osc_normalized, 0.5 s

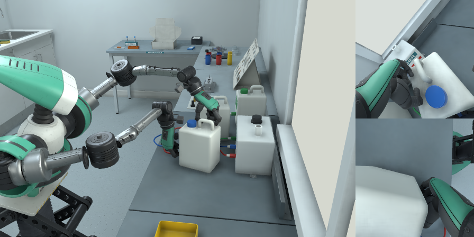R 574 217 897, 55 51 -65, -40 -53 -75, 1, tips 11 36 104, 18 59 108, 7 46 62, -10 44 56, -22 42 51. L 672 216 1016, -3 1 -100, -94 33 3, 18, tips 17 -24 106, 17 -71 107, 6 -43 74, -10 -40 66, -21 -39 59. Base. Camera 746 -1003 1600, -14 90 -41, 99 15 -2

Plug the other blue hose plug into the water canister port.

[0.009, -0.002, 0.002, 0.009, 0.008, -0.010, 1.00, 0.000, 0.000, 0.000, 0.000, 0.000, 0.000, 0.000, 0.000, 0.000, 0.000, 0.000, 0.000, 0.000, 0.000, 0.000, 0.000, 0.000, 0.000, 0.000, 0.000, 0.000, 0.67, 0.000, 0.000, 0.000, 0.000, 0.000, 0.000, 0.000, 0.000, 0.000, 0.000, 0.000, 0.000, 0.000, 0.000, 0.000, 0.000, 0.000, 0.000]
